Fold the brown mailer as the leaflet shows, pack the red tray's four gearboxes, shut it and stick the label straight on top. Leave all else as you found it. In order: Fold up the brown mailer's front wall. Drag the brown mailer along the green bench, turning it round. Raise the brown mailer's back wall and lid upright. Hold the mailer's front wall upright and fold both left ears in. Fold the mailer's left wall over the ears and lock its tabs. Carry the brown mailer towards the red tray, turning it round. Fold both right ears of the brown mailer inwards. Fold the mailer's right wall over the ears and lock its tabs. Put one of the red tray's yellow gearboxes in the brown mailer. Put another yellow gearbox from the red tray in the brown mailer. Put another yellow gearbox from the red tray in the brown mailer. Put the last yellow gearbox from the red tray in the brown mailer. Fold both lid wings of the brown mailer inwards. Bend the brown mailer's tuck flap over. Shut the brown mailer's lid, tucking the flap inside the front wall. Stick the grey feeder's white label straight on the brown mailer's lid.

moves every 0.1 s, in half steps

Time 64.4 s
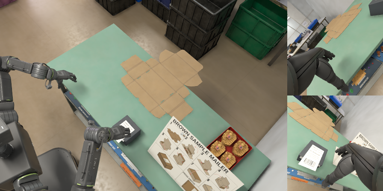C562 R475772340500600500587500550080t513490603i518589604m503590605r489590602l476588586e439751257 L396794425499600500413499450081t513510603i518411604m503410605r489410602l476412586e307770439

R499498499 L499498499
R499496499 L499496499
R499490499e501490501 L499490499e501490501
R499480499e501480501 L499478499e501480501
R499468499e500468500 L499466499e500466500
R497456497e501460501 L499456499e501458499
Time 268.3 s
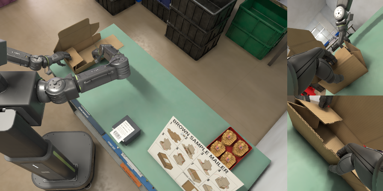C562 R431817487501600499427501568007t513526605i518547605m503544606r490549602l477549592e476737414 L387803471532590530432544441040t512487605i518434605m503435606r489434602l477432592e287745446

R493512505488500485500i500495500m500500499r500496500l500494499 L497502497m501508499
R493512505485500482500t500503500i500499500m500499500r500494500l500494499 L497498497
R495516504482500479500t500511497i500498498m500498499r500493500l500495500 L497496499
R497518503479500478500 Lm500503499
R498514501482500481500i499496498m500497498 Lm500500499
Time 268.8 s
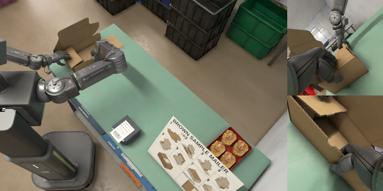C562 R430819488514598487428519567000t513532603i518546604m503544605r490541602l476542592e472735421 L386802472532590529432543441037t512487605i518434605m504441605r489434602l477432592e287743447

Ri499495498m500496498 Lm500499500
R501508496t500505499r500498499 Lm500497500
Lm499497501
Rt501507498i500494498m501495498r500497499 Lm499497501
L499502498m499497501
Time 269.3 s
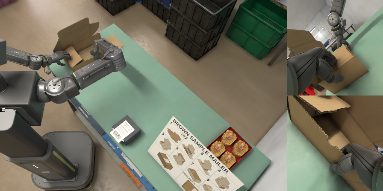C562 R430819488517597485429522567000t513532603i517545604m503543605r489541602l477541592e470734423 L386802471532590529432543441040t512487605i518434605m503436605r489434602l477432592e287743447

Rt501509497i500492497
Rt501510496r501496498 Lm500498500
hold
Rt501512495i499491496m500494497
Lm500499501
Rt501514495i499490496r501496498 L504506505500502500500i500501500
R502510495 L512514515499506498500m500500501
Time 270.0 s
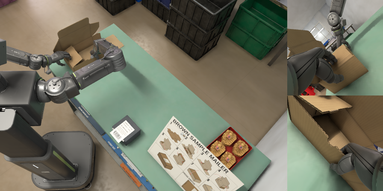C562 R430819488517597485429522567000t513533603i518544604m503543604r489540602l477541592e470734423 L386803471532591528431542441041t512487605i518434605m503434605r489434602l477432592e287743447

Rt501516493i499489495m501493497 L516526520501508496500
L512538517504506492500m500498501
Rt502518492i498488495r501495498 L508544510499504498500t500499500i500501500m500499501r500501500l500501500e509534495
L505544507490502512500e533490509
Rt502520491i499487494m501492496r502495497 L504532505484500521500
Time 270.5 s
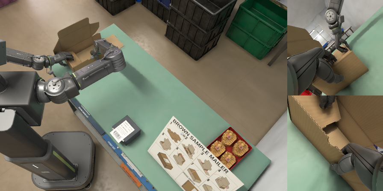C562 R430819488516598485429522567000t513533603i515544604m503543605r489540602l477541592e470735423 L389809474534590527430543444041t512487605i518434605m503433605r489434602l477433592e289748446

Rt502521490i501486493r502494497 L503518503487500517500m500503500
L500508500i500503500r500501500
Rt502522489i501486493m500491495r501495497 Lm500503500
Rt502523488 Li500503500m500503500
R500510494t501524487i499485492m499490494
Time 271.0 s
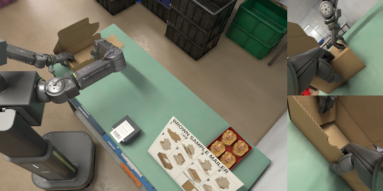C562 R431820488516598486429521567000t515533603i519544604m507543605r490540601l477541592e471735423 L389811475528594522427535441040t512486605i518434605m503434605r489435602l477433592e293743448

Rt501525487m497489494 Li500503500m500503500
Rt501526486i498484492 L497508499494500506500t500496499i500502500m500502500r500505500l500505500
L500516500485500518500t501485497i500507499m500505499l500506500e531468508
Rt502528484i500483491m498488493 L499522498478500527500t502474493i499513498m500507498r500505499e548458510
L499524498475500530500t504465485i499520495m500511497r500506499e552454509
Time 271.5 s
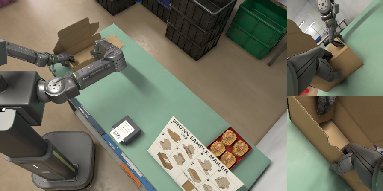C562 R430820488516598486429521567000t514533603i517544604m506543605r490540601l477541592e471735423 L389813475520597515424525439024t513475603i518440605m503439605r489439602l477438592e297739449

Rt503529483i499482490m498487492e491500512 L497520497479500529500t504469484i499519494m500509497r500506499e553458506
R501510496t504530483i499481490m501488494r501494497 L498518501481500524500t505471484i500515494m500506498r500505499e548466504
Rt504531481i499481489 L500514500487500517500t505472484i500516494m500509498r501504499l500501500e537480502
L499514498t505474486i500517494r501504500l500507500e517498500
Rt505532479i499480488 L499516496t505473484m501508498e502516499
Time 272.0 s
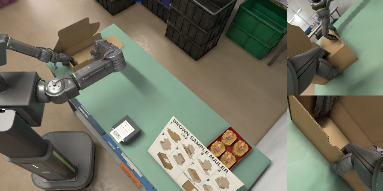C562 R431820488516598486429521567000t513533603i518543604m502542605r491540601l477541592e470734423 L387815474504600503422505437003t513464599i518448603m503448603r490446601l477441592e304732450

L497520497r500503500e493528498
Rt505534478i498479488m503489493r500494496 L497522497t505473483r500504499e493532498
L499524496e490532497
L499524496e497528499
Le499524498
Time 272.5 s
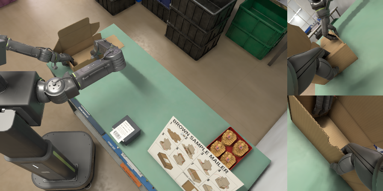C562 R431820488516598486429521567000t513533603i518544604m502542604r489539601l477541592e470734424 L387815473504600503422505437003t513463599i518448603m504447603r490447601l477445592e302735450

hold
Ll500502500
hold
hold
L499526498496500506500l500503499
L499528498493500509500e515512499
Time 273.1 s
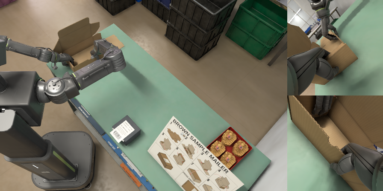C562 R431820488516598486429521567000t513533603i518544604m502542604r489539601l477541592e470734424 L387815473504600503422506438003t513463599i518448603m504447603r490447601l477446592e302736450

Le515514499
L499528498
Rt504534478i498479487m502488492r503493497
hold
hold
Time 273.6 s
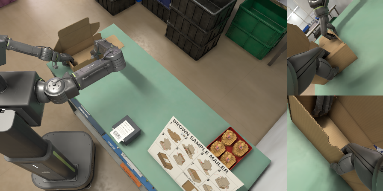C562 R431820488516598486429521567000t513533603i518543604m504542604r491540601l477541592e470734424 L387816473502600501422502438003t513463599i519448603m504448603r490447601l477447591e303736450

Rm501487492r500494496 L499530498
L499532498e501530497
hold
L499532496
hold
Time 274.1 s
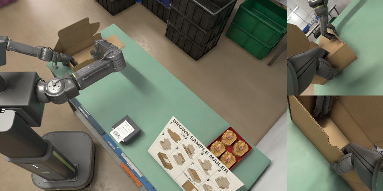C562 R431820488516598486429521567000t513533603i517543604m503542604r490539601l477541592e470734424 L387816473501600501422502438003t513463600i519448603m504448603r490447601l477447591e303737449

hold
hold
L497532497499498498500t504479488i498514495m500506499l500501500
L496538495501498497500t503485493i498510497m499504500r500502500
L496548495501500497500t502490496i499508498m499502500r500501500
L495548498t502493498i500506499l500501500
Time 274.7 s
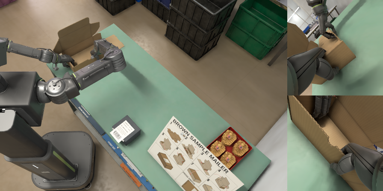C562 R431820488516598486429521567000t513533603i517543604m503542604r490539601l477541592e470734423 L387819473503600502422504438004t513464600i517448604m503447604r490446602l477446591e302741449

L495538498t502495499i500505499m500501500r500501500
Rt504533479 Lt501496499i500504499
Lt501496499i500503499l501500500
Lt501493498i500505499m500503500
Lt501494499
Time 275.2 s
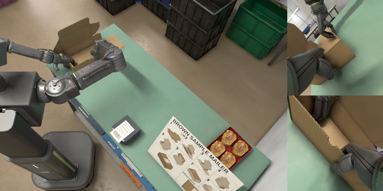C562 R431820488516598486429521567000t513533603i517543604m503542604r490539601l477541592e470734424 L388820474502600503422503438006t513467602i517449604m503448604r490447602l476447591e303741449

Lm500502500
Li500504499
L492528495t501489496i500507498m500503499r500501500
L494512496496498499500t503477488i500514495m501507497r500503499l501501500e495516498
L495498498494498502500t506467477i499521490m501511495r500505499e493508498
L497494497t506467477i499521490e493508498
Li498522490m500512495l501502500e493508498
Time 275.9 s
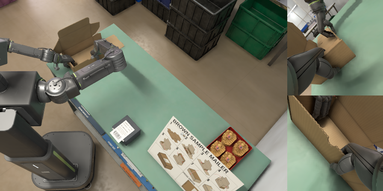C562 R431820488516598486429521567000t513533603i517543604m503542604r490539601l477541592e470734423 L387820473499600501422500438003t514464602i519449604m504448604r490448602l477447592e302741449

Lt505467477i497523489m500513494r500506498
hold
Lt506466476i498524489m501514494l500502499
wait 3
L495498498505500492500t505468478i498522489m500513494l501501500
L495500498511500483500t504474485i498518492m500510496r501504499
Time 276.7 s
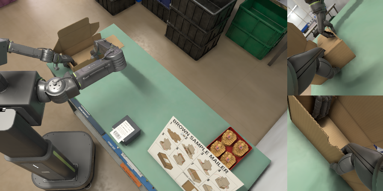C562 R430820488516598486429521567000t513533603i517543604m503542604r490539601l477541592e471734423 L387820473500600501422501438003t513465602i518449605m504449605r489448602l476448591e301742449

L494502496515498477500t503479490i499515494m501508497
L492504496517498477500t502482492i500512495m501507497r501503499
Rt502533480m501487492 L492510495513498483500t502484493i503509497m501505498r500502499l499500500
L492516496t502485493i500507497m500503498r500501500
L492528496t501486495i500506498r500499500l499500500
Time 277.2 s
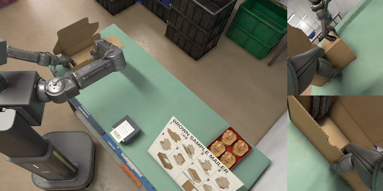C562 R430820488516598486429521567000t513533603i518543604m504542604r490540601l477541592e470734423 L387819473512599509422515439005t513468603i518451605m504451605r490450602l476447591e295749447

L492538496t501487495r500501500l501501500
L492538496t501488496
Rt502532480i498478487m500485491 L492538496r500501500
Lt501489496i500506498l501501500
Li500505498r500501500
hold
Lm500502499
Lt501490496
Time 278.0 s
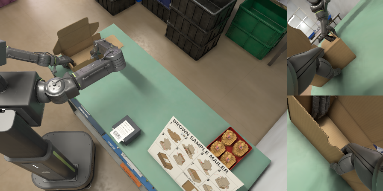C562 R430820488516598486429521567000t513533603i518544604m504543604r490540601l477541592e470734424 L387820473512599510421516440005t513468603i518451605m503451605r490450602l476447592e295750447

L493536498499494498500
L496530499492494507500
L498522501482494519500
L499514504474494528500
L502508506474496533500e564454511
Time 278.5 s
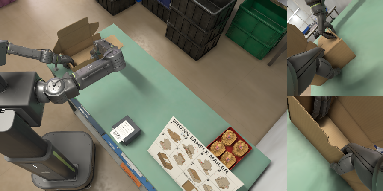C562 R430820488516598486429521567000t513533603i518543604m504543605r490540601l477541592e470734424 L387820473503600503421504438005t514467603i518449605m503449605r490449602l476448592e301744448

L501508502479498525500
L497510499
L497522499
L495532498
L495532498
